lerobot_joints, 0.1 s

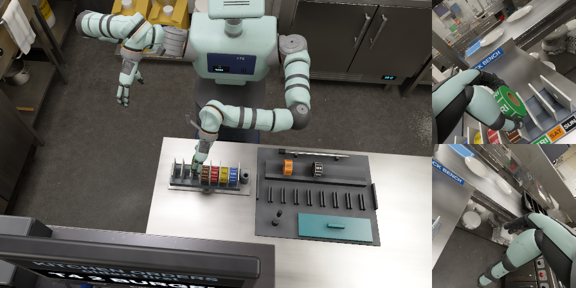R joints 132 95 -75 118 -131 131 -157, 397 -301 363, 0 0 -100, 92 -39 0, 81, tips 13 -10 103, 18 89 104, 3 90 105. L joints 96 25 -64 93 86 -101 123, 517 -100 139, 0 -24 -97, -100 0 0, 52, tips 12 -6 104, 20 -70 105, 5 -71 105. Torso joints 231. Base. Camera 1071 10 1249, -50 -4 -87, -8 100 0
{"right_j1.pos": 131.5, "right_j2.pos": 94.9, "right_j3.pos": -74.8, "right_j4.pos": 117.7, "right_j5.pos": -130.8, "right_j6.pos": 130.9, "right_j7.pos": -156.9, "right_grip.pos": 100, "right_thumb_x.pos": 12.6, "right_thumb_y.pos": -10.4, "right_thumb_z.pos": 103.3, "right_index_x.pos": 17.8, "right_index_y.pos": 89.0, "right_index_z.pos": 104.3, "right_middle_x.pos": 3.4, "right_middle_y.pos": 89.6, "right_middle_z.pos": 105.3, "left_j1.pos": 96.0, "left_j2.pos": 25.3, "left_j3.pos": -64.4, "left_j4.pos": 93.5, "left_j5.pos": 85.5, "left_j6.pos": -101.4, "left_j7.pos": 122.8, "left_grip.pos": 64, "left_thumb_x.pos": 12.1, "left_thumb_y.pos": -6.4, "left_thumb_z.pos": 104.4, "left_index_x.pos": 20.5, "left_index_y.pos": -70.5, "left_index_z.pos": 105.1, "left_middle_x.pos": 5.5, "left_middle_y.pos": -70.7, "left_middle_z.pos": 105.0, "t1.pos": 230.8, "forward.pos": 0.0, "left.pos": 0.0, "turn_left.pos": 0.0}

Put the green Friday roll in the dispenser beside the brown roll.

{"right_j1.pos": 131.6, "right_j2.pos": 94.8, "right_j3.pos": -74.8, "right_j4.pos": 117.7, "right_j5.pos": -130.9, "right_j6.pos": 131.0, "right_j7.pos": -156.8, "right_grip.pos": 100, "right_thumb_x.pos": 12.6, "right_thumb_y.pos": -10.3, "right_thumb_z.pos": 103.3, "right_index_x.pos": 17.8, "right_index_y.pos": 89.0, "right_index_z.pos": 104.3, "right_middle_x.pos": 3.4, "right_middle_y.pos": 89.6, "right_middle_z.pos": 105.3, "left_j1.pos": 95.5, "left_j2.pos": 25.0, "left_j3.pos": -64.9, "left_j4.pos": 93.4, "left_j5.pos": 84.8, "left_j6.pos": -101.4, "left_j7.pos": 123.5, "left_grip.pos": 46, "left_thumb_x.pos": 13.8, "left_thumb_y.pos": -28.5, "left_thumb_z.pos": 102.1, "left_index_x.pos": 19.7, "left_index_y.pos": -59.8, "left_index_z.pos": 104.1, "left_middle_x.pos": 5.1, "left_middle_y.pos": -59.5, "left_middle_z.pos": 103.1, "t1.pos": 230.8, "forward.pos": 0.0, "left.pos": 0.1, "turn_left.pos": 0.0}
